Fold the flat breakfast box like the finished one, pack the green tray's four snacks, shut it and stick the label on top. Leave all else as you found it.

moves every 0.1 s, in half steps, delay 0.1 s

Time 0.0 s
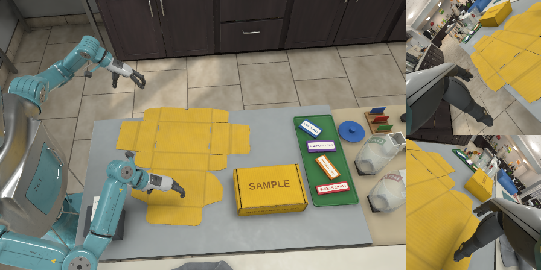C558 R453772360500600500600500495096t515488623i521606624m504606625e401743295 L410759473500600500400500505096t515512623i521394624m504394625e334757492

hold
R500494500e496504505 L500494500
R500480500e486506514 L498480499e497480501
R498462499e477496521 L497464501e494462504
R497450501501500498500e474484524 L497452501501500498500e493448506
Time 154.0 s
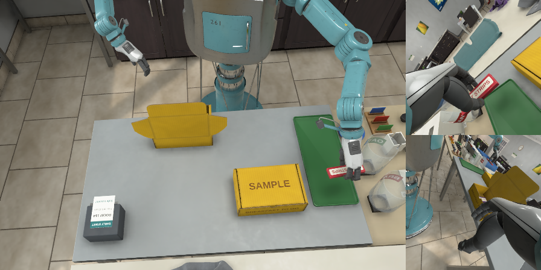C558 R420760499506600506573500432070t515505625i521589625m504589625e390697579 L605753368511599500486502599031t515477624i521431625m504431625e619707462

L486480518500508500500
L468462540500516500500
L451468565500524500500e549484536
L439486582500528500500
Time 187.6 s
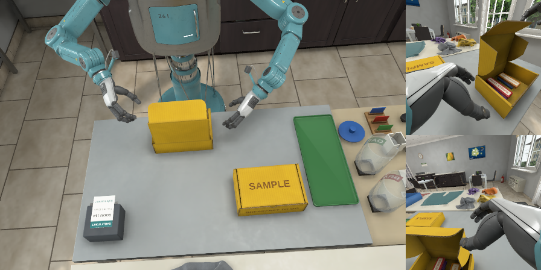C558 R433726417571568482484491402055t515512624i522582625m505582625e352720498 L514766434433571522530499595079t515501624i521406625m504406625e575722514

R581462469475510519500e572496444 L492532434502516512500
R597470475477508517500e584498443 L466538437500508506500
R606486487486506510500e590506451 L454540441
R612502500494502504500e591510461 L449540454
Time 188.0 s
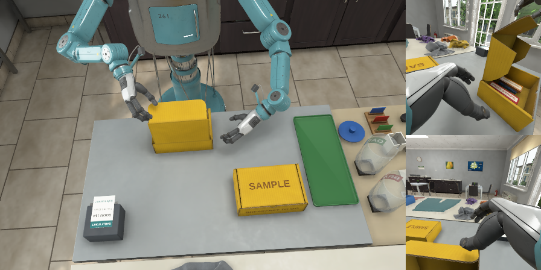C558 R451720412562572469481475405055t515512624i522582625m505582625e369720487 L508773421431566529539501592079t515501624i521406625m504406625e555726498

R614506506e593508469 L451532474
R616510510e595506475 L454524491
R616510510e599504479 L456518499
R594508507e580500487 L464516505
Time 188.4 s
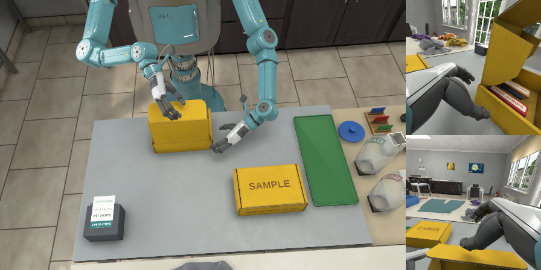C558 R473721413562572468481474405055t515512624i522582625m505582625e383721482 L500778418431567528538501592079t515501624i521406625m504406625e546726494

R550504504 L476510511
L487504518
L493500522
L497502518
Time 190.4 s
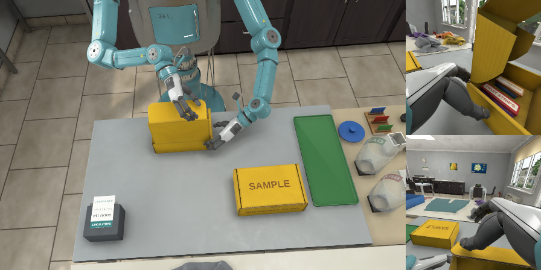C558 R483725414563572470484474405055t515512624i522582625m505582625e394722481 L495779422431567528538500592079t515501624i521406625m504406625e551730498

R499526538
R496530550
R496536556e481530519
R498542558
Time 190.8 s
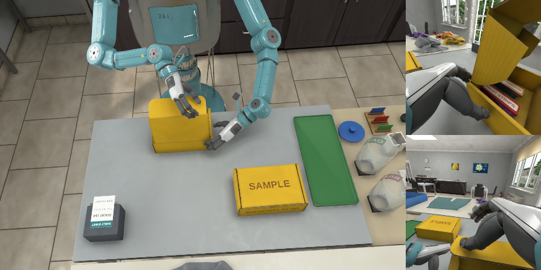C558 R482730421563572471485474405055t516512624i522582625m505582625e391728484 L495779422431567528538500592079t515501624i521406625m504406625e551730498

R498544558t498499501
R498550556
R498554550
R499560544498500500500e487534532
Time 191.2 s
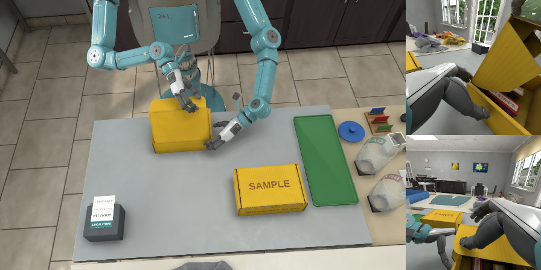C558 R482740435563572471485474405054t516513625i522582625m505582625e387737491 L495779422431567528538500592079t515501624i521406625m504406625e551730498

R497562538496502502500t498498500
R497560528490508502500m499500500
R497556516482512501500
R498550506478514503500t499503499i499498500m500499500
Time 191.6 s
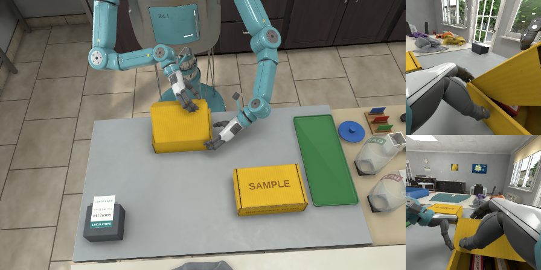C558 R481752442562570465482469407058t515510625i522582625m504583625e386745499 L495779422431567528538500592079t515501624i521406625m504406625e550730498

R498542498478514503500t500511499i499493500m500496500 L498500500
R500526494484510501500t500508499i500496500m500497500
Ri500497500
R498508494
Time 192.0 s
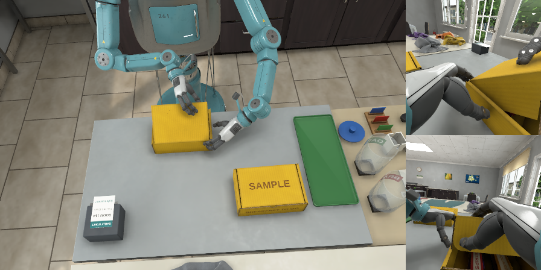C558 R481758442558565452476457413053t516512624i521577625m505583625e388749503 L494779423431567528538500592080t515501624i521405625m504406625e550730498

hold
Li500501500
Rt499502500i500501500
R498514494500504502500t499501500i500502500e502500498
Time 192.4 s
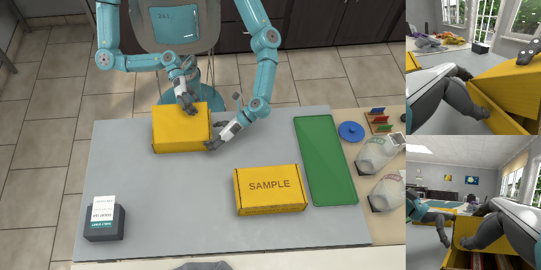C558 R481759442558565451475457413053t516512624i521577625m505583625e388749504 L494779423431567528538500592080t515501624i521405625m504406625e550730498

R498526494496506502500m499498500e508504504
R498530496494508502500t500502500i500502500e510510510
R498532502496506502500t500502500 Li500502500
R498530506494506502500t500502500
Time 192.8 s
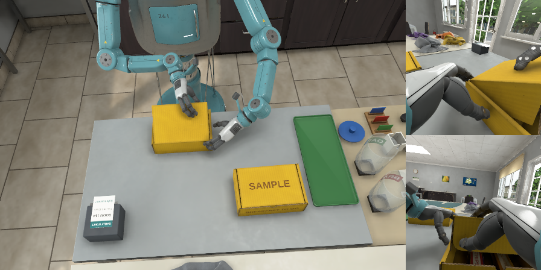C558 R481763442555564447473454416056t515510624i521579625m505583625e390751505 L494779423431567528538500592080t515501624i521405625m504406625e551730498

R498528510494506502500t500502500
R498520510498506500500t500502500m500499500
R500512508506504498500t501501500m500499500
R500506508512502496500t501500500i500501500m499499500 Li500502501
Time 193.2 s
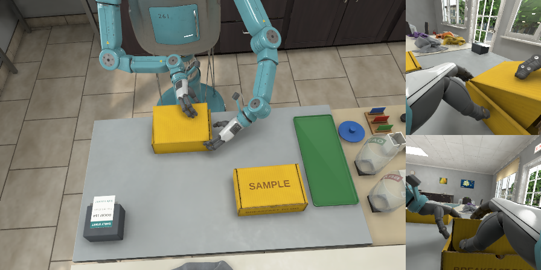C558 R480767444554563444470451418060t514508624i521579625m505585626e391753508 L494779422431567528538500592080t515501624i521405625m504406625e551730498

R500502508514500496500t501500500i500502500m499499500
R500504508512500496500t501499500i500503500m499500499
R500508508512500494500t500496500i500506500m499501499
R500514510512500494500t500493500i500510500m499505499 Li500499499
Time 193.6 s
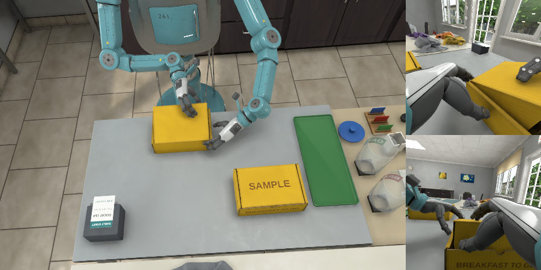C558 R481767446556566449469459414063t515507624i521582625m505589625e391754509 L494779422431567529538500592079t515501624i521407626m504406625e551730498

R500520510512502496500t500495500i500509500m498505500
R500526508512502496500
R498528506510500496500e498502504 Li500499500
R498528504508500498500e496500502
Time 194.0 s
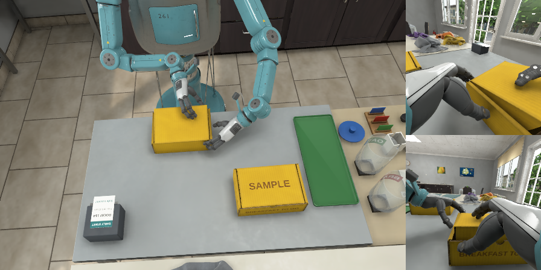C558 R481771449557568454468467411076t515502624i521591625m505595625e391755510 L494779423431567528538500592079t515501624i521406625m504406625e551730498

R500526502506500498500m498499500e500502502
R500518502m498498500
hold
Rm499497500
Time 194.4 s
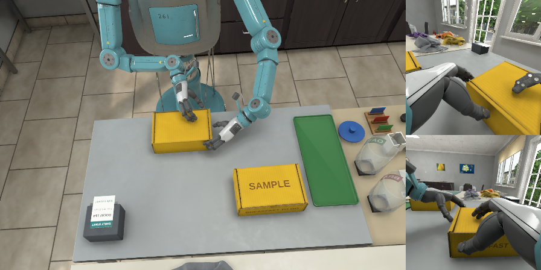C558 R481775449558568456468470410077t515502624i521592625m504596625e390755511 L494779422431567528538500592080t515501624i521405625m504406625e551730498

Rm499496500
hold
R500496500m499495500 L506496496
R500480500 L517486483500496500500
R498460500500500502500t500506500i500494500m500495500 L529470477
R490442504498498506500t500512500i500488500m501493500 L545452483498496500500
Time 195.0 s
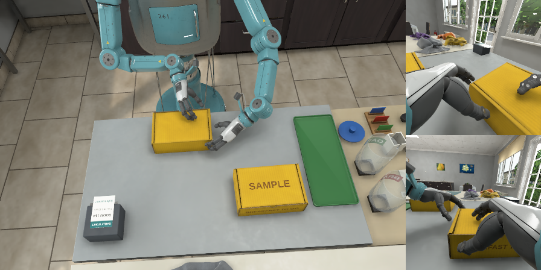C558 R480773449558569456468470410075t515502624i521591625m503591625e390755511 L497777420431567527537500593080t515501624i521405625m504406625e551729498

R472436503491496518500t500513500i500486500m501488500e479478475 L552440498494500496500t500495500i500505500m500505500
R446448498483492535500t500512500i500489500m501488500e457468467 L549442518486504488500t500489500i500511500m500510500
R426462492476488551500t500503500i500495500m500490500e439460468 L535450533475510477500t500488500i500513500m500512500
R414470489474486559500t500502500i500497500m500495500e429456472 L520464549461516465500t500488500i500513500m500512500
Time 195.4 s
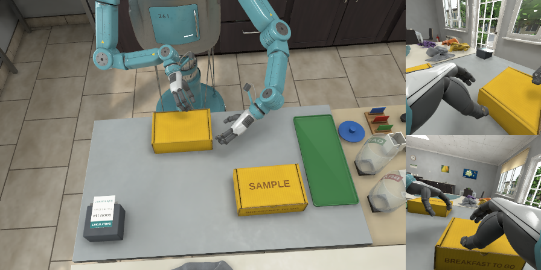C558 R470761449543576451482454413045t515516624i521576625m504577625e381749505 L507765422438575522539506592061t515491624i521415625m504415625e563723503

R410472487472486561500t500502500m500497500e425450478 L512470558453518458500t500489500i500507500m500510500
R410476487472486561500t500499500i500501500m500501500e424448486 L508476564451520456500t500493500i500505500m500502500
R424478490476488551500t500505500i500497500m500498500e436454492 L506474564449522456500t500502500i500501500m500501500
R458488495487494530500t500501500i500500501m500499500 L504476566449522456500t500499500i500503500m500502500
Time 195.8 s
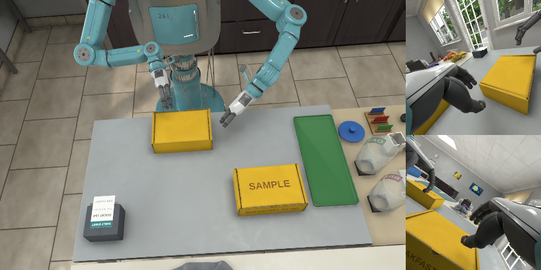C558 R453756446519578440510438422044t515517624i521575625m504575625e369741501 L511761432463593501553520582044t515482624i521423625m504423625e575717512

Rt500504500i500498500 L504480556457518463500t500490498i500507499m500504499
R500500500t500501500i500501500 L501490532477510479500t500499500i500501500m500501500
Lt500496500i500502500m500501500
Ri500501500 Lt500503501i500498501
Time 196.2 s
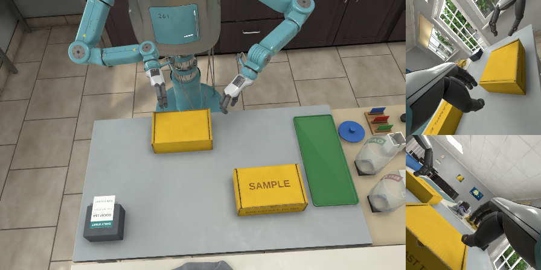C558 R449755446513577437516436425039t516520624i521574625m504574625e365738501 L512758441483597480566526571038t515479624i521427625m504425625e583712521

hold
L500498500i500499500
hold
R492502486496502500500t500504500i500496500m500496500 L510500512502502500500
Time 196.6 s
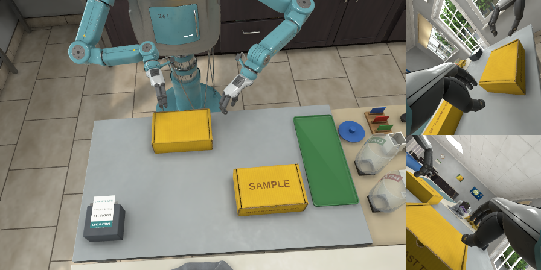C558 R449755446513577438516436425040t516520624i521574625m504574625e365738501 L512757441483597481566526571039t515480625i521426625m504426625e583712521

R471508453490506500500i500495500 L533502547506506496500
R452514424484510497500t500504500i500495500m500495500e480488503 L552504580508510494500
R445516412482512497500t500506499i500496499m500498500e482488501 L559504594510512494500
R445516410482512497500t499500500i500499500e490492500 L559504594512514494500
